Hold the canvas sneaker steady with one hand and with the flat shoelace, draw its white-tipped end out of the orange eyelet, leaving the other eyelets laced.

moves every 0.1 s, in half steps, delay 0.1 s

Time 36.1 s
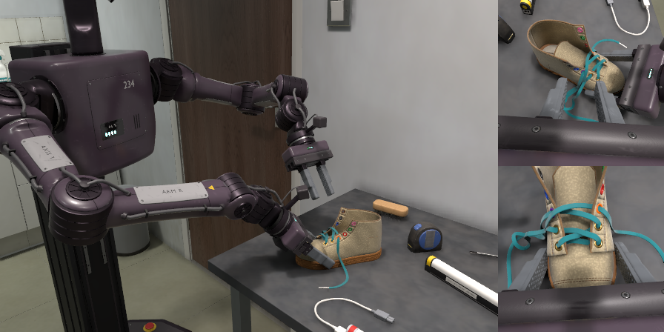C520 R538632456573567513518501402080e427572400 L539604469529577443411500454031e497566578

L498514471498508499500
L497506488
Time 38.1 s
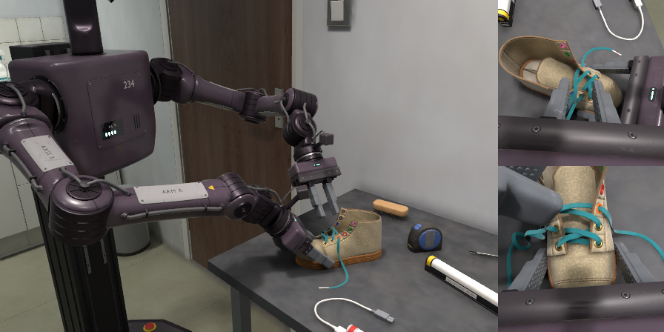C520 R538632456573567513517500402080e427572400 L541610459526577441408500460028e499569570

L513522475500502500489
L507520484
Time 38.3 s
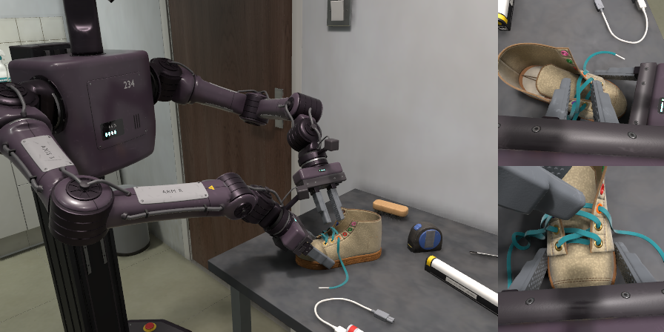C520 R538632456573567513518501402080e427572400 L544613456525577441408500461025e500570566

L503516493
L499510497
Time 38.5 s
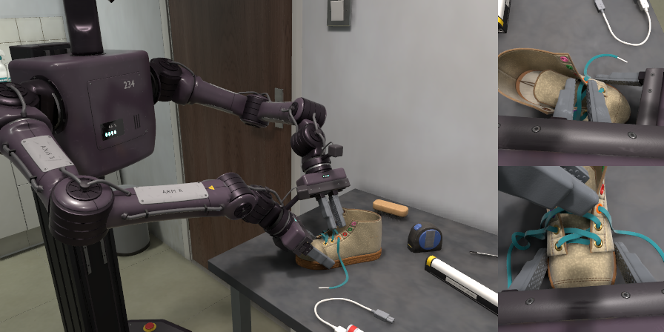C520 R538632456573567513518501402080e427572400 L545615454525577441408500462014e500571564

L498506499
hold
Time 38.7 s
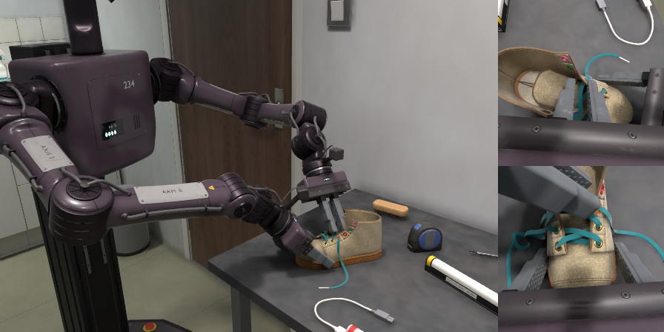C520 R538632456573567513518501402080e427572400 L545617454525577441408500462014e500572564

hold
L496498498498500499486
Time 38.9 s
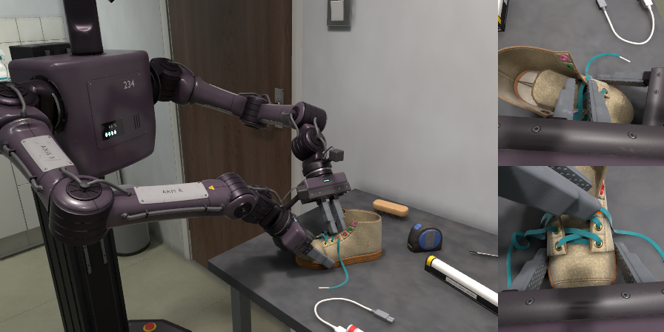C520 R538632456573567513517500402080e427572400 L545617454525577441408500461014e500572564

hold
hold
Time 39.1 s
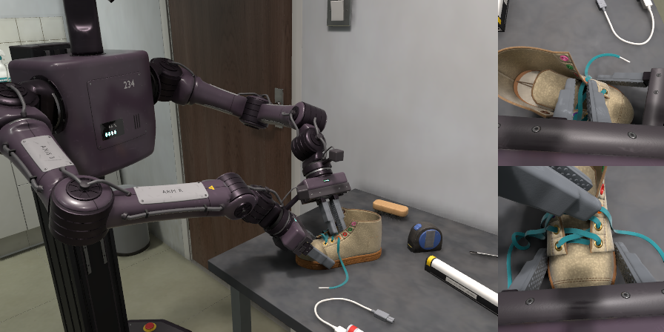C520 R538632456573567513518500402080e427572400 L545617454525576441408500461014e500572564

hold
hold
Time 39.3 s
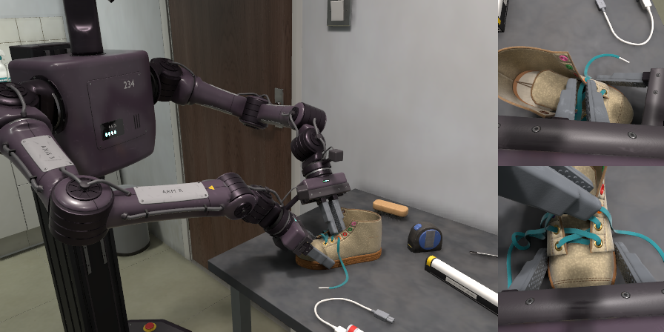C520 R538632456573567513517500402080e427572400 L545617454525576440408500462004e500572564

hold
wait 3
L496492505
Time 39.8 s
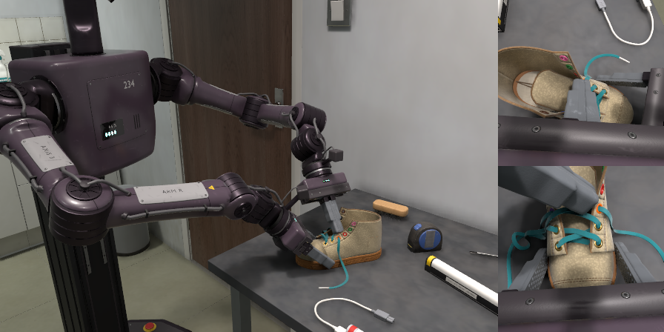C520 R538632456573567513517500402080e427572400 L545617454525576440408500461000e500572564

L495486511
L493478521
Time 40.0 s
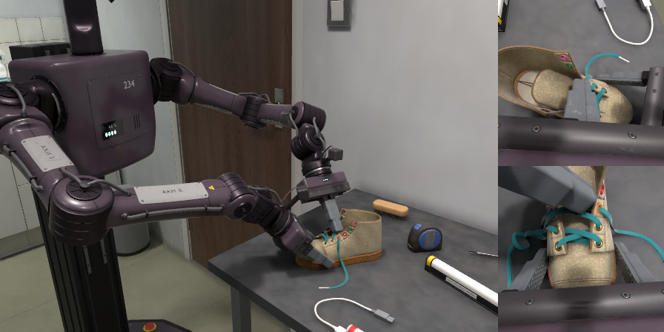C520 R538632456573567513518500402080e427572400 L545617454525576440408500461000e500572565

L490472531
L494470552
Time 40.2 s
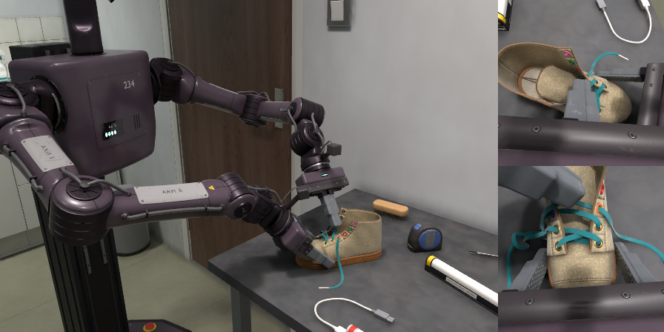C520 R538632456573567513518500402080e427572400 L544614457525576440408500461000e500571567

L496472571
L497474580
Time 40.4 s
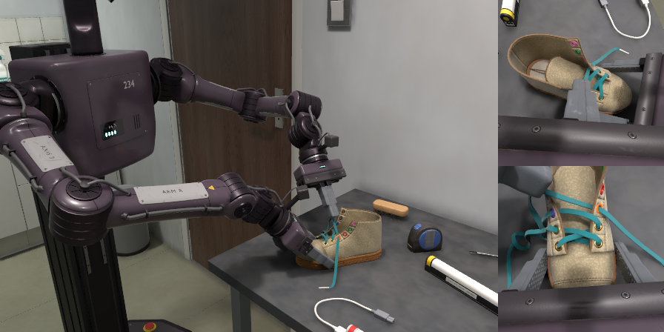C520 R538632456573567513518500402080e427572400 L544611464525576440408500461000e499569572

L497476580
L499476579
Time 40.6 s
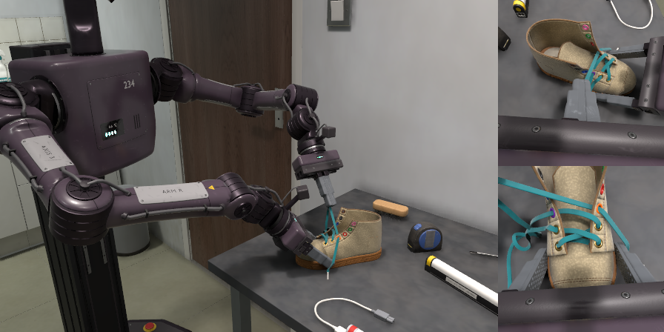C520 R538632456573567513517500402080e427572400 L544608473525576440408500461000e496566579

L499480581
L500486581
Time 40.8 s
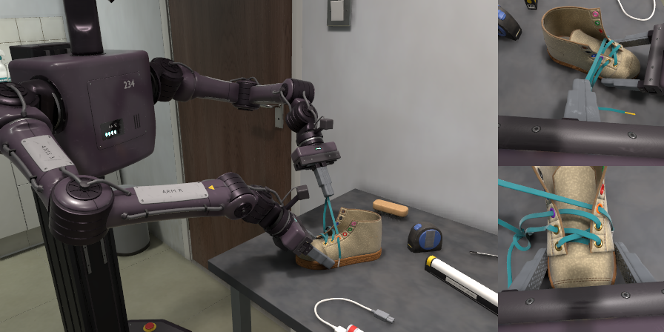C520 R538632456573567513517500402080e427572400 L544606482525576440408500461000e493563587

L503496580
L507514578
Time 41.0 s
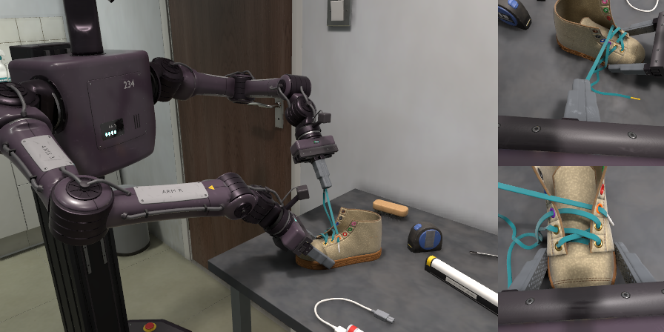C520 R538632456573567513518500402080e427572400 L545605491525576440408500461000e489558594

L511534569
L515554555
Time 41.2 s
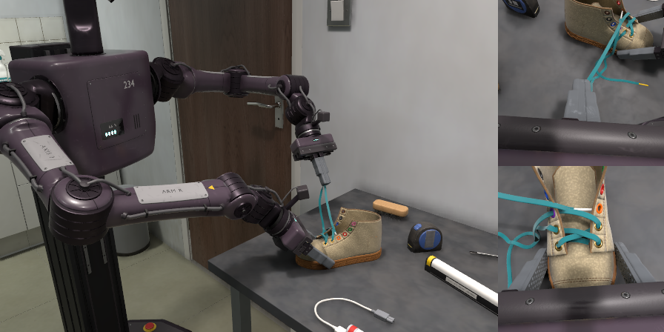C520 R538632456573567513517500402080e427572400 L546607499525576440408500462000e484554600

L514566542
L514570533
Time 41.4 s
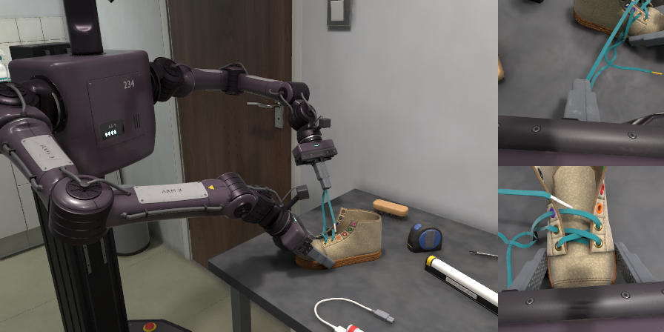C520 R538632456573567513517501402080e427572400 L548614505525576440408500462000e482552602

L514566526
L509550519
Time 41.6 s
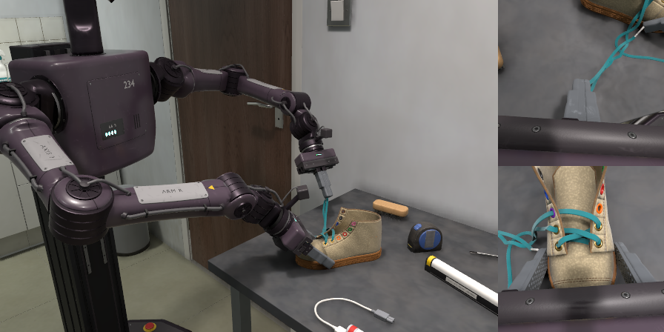C520 R538632456573567513518500402080e427572400 L550622508525576440408500462000e481553603

L505530513
L500512504
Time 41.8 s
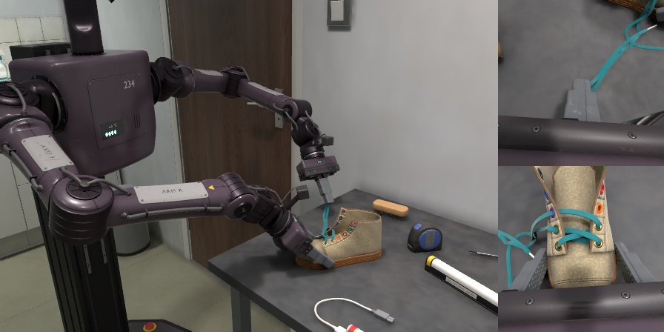C520 R538632456573567513518500402080e427572400 L551627510525576440408500462000e481554603

hold
hold
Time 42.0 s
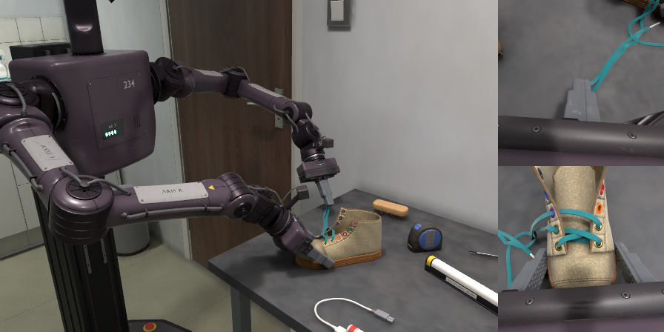C520 R538632456573567513518500402080e427572400 L551628511525576440408500462000e481555603

hold
hold
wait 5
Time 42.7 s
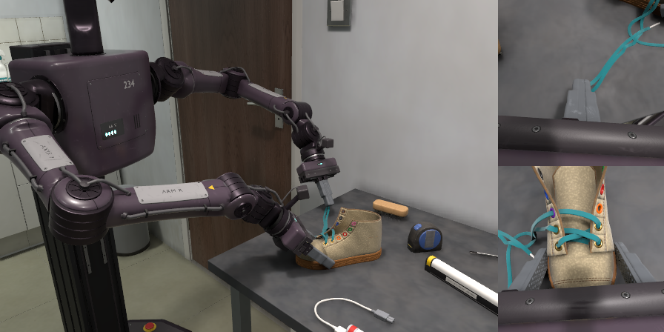C520 R538632456573567513518501402080e427572400 L551628511525576440408500461000e481555603

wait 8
R496498500500500500527 L497498501500500500540
L497498501500500500540
L497498501500500500540
L496498498501500498540
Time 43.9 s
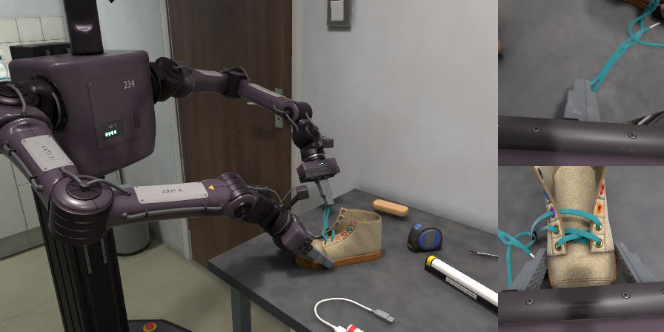C520 R538632456573567513517500402080e427572400 L551628511525576440408500461000e481555603

R498498499 L496498498501500498532
hold
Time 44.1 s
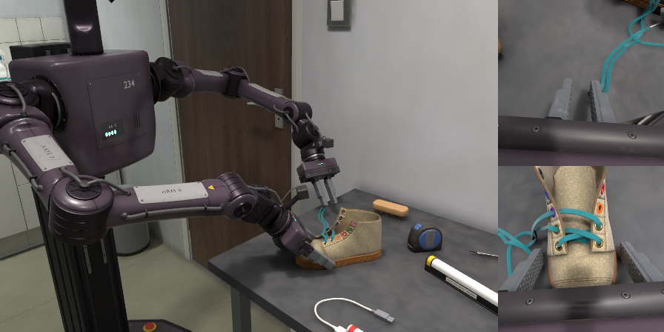C520 R538632456573567513517500402101e427572400 L551628511525576441408500461028e481555603

hold
hold
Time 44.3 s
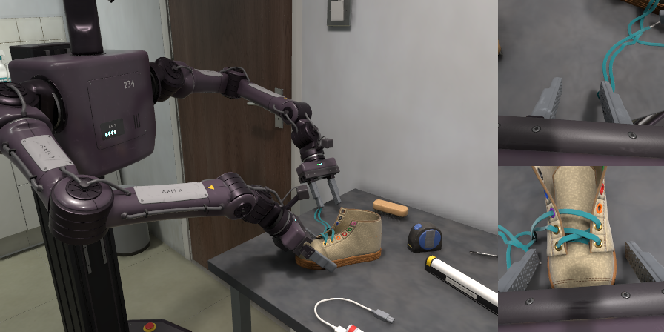C520 R538632456573567513517501402107e427572400 L551628511525576441408501462046e481555603

R494496499 L497494501
R488488497 L497484503
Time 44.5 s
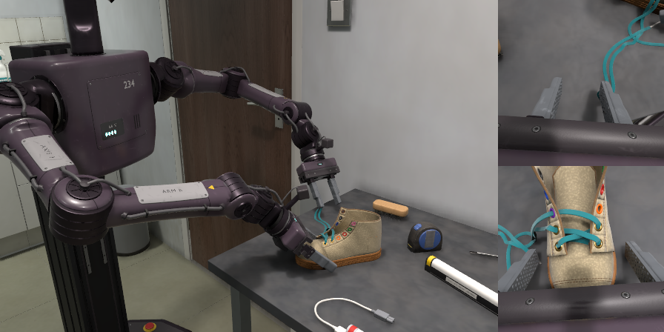C520 R538632456573567513518500402107e427572400 L551628511525576441408501462046e481555603

R478476495 L495468506
R466458493 L491448509
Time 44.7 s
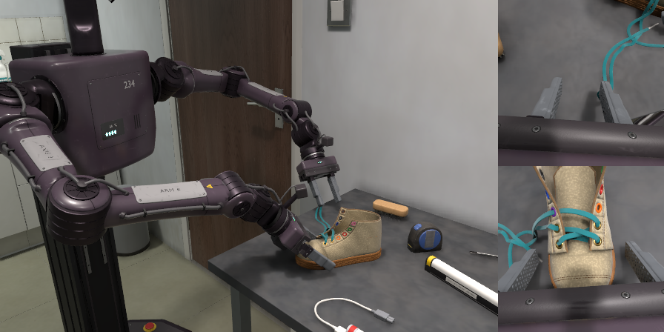C520 R537631455573567513517500402107e426572399 L551626511525576441408501461046e481554603

R454446490 L490432513
R447442491 L491424516
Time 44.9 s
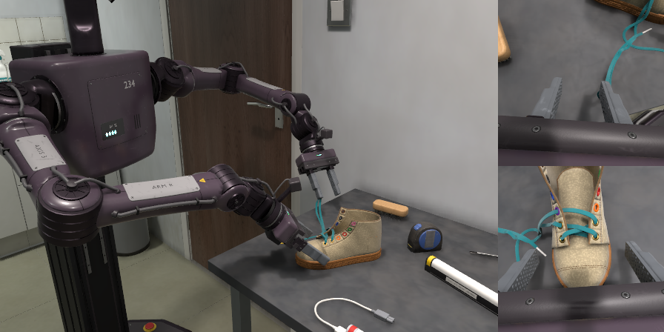C520 R533626455573567513517500402107e424571396 L550620513525576441408501461046e480551604

R447442491 L490424517
R449442490 L491426516
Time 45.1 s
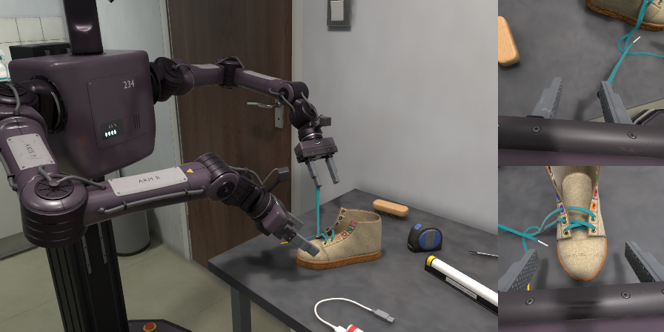C520 R527619454573567513518500402107e420569392 L550612514525576441408501461046e478547606

R456448491 L492434514
R468462494500500500500 L493452510
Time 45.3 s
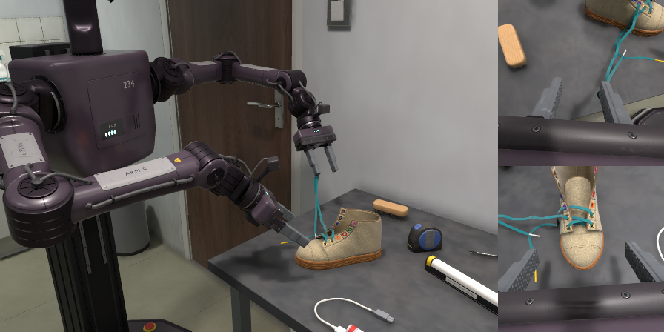C520 R521613452573567513517500402107e417566389 L549604516526576441408501461046e476543608

R480478495 L495470506
R490488498 L497486503
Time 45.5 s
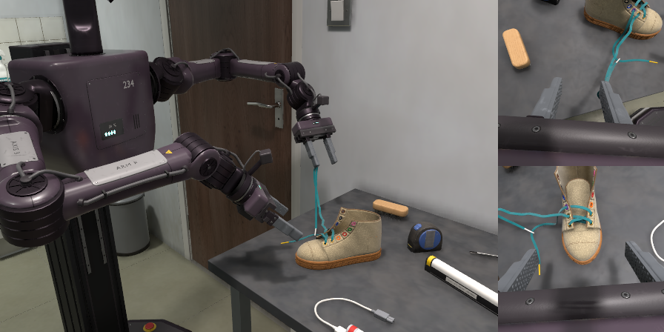C520 R518610452573567513518500402107e415565387 L548599517525576441408501462046e475541609

hold
hold
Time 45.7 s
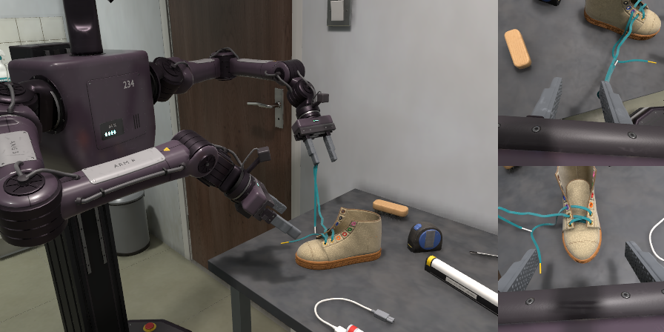C520 R518609452573567513518500402107e414564386 L548598518525576441408501461046e474541609

hold
hold
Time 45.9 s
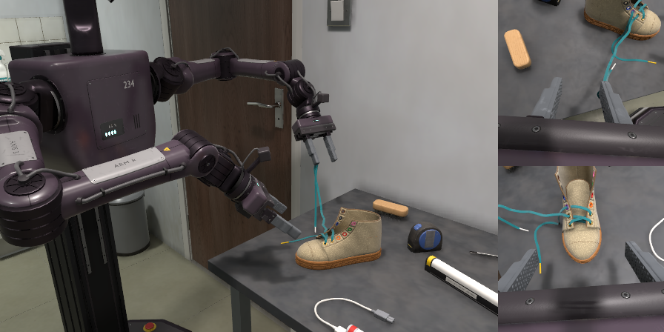C520 R518609452573567513517500402107e414564386 L548598517525576441408501462046e474541609

hold
hold
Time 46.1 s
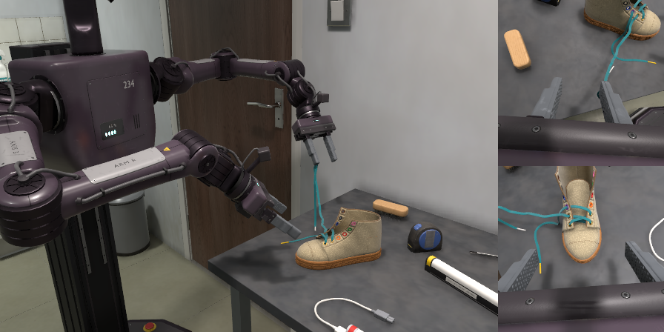C520 R518609452573567513518500402107e414564386 L548598517525576441408501462046e474541609

hold
hold
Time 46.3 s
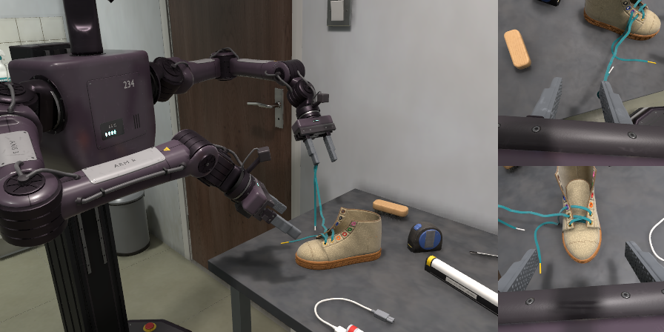C520 R518609452573567513518500402107e414564386 L548598517525576441408501462046e474541609

hold
R502500514501500498495 L496494498
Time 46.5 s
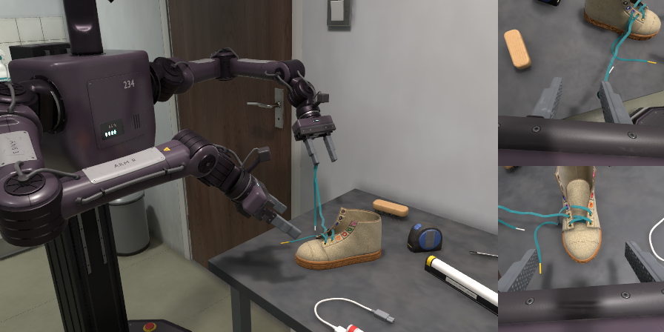C520 R518609452573567513518500402107e414564386 L548598517525576441408501462046e474541609

R509502533502500496482 L498490495
R517504560501498494500 L498486490
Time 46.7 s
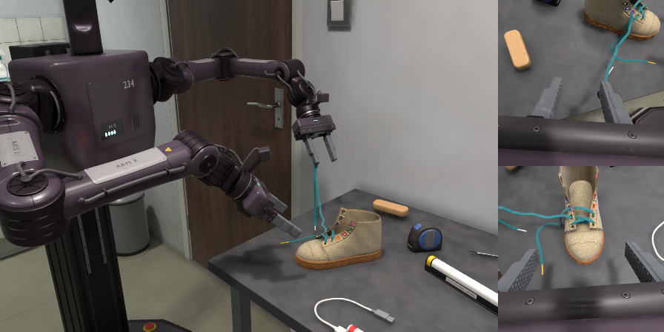C520 R519609454574566514518501402107e415565387 L548598517525576441408501462046e474541609

R526506584501498492467 L499482488
R529508596502498490500 L499480488501500503500
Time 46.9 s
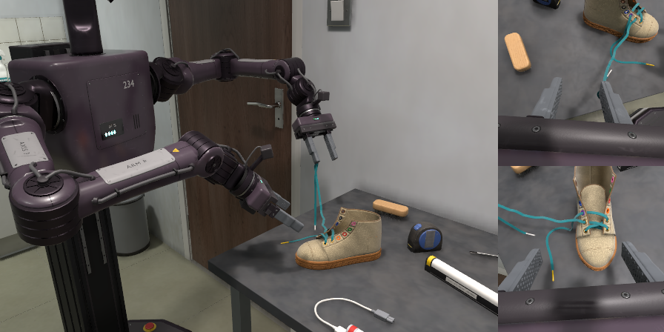C520 R521610462575564514519500402091e419566390 L548596516525576441408501461046e475541608

R529508601502496490476 L497478488
R529506601500498489500 L497476483
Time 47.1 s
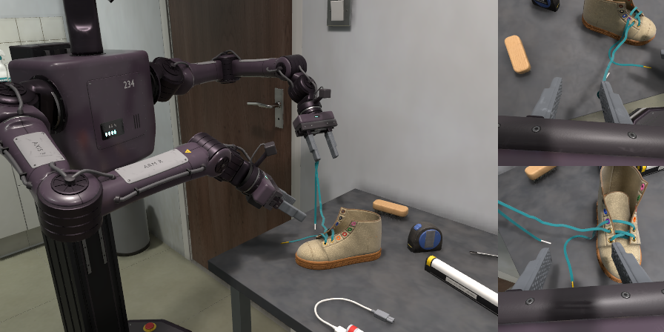C520 R525611473577562516519501402067e425568396 L549594515524577441408500461046e476543607

R529506601501498487486 L497478483
R528506598503498488500 L498478486
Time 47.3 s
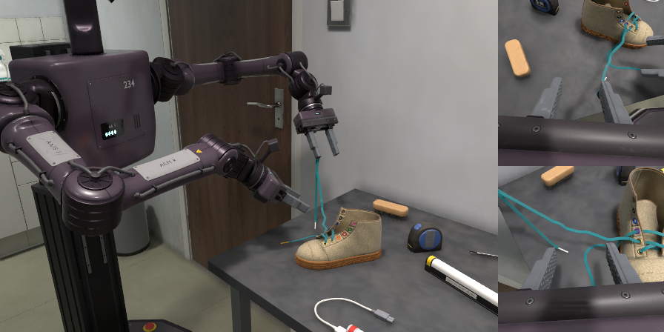C520 R529612484579559516520500402053e431570403 L549592513524577441408500461046e478545606

R528504589502498490495 L497480488
R520502568501498492500 L498484490
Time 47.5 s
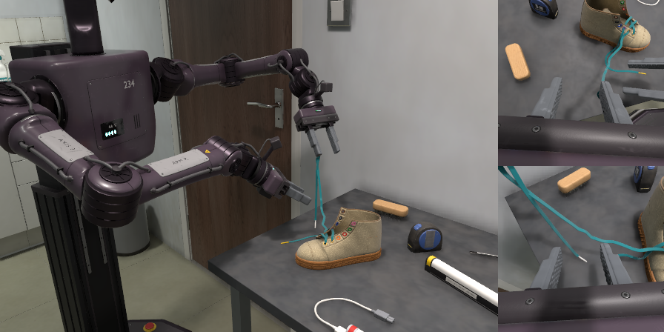C520 R532613495581555517521500402042e436571410 L549590512524577441408500461046e479546605

R510500542 L496490494
R503500517501498498500 L495494496
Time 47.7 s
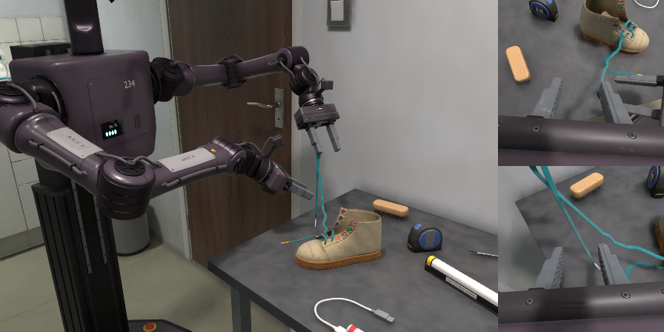C520 R534613502583553518521500402042e440571417 L549588511524577441408500461046e480547604

hold
hold
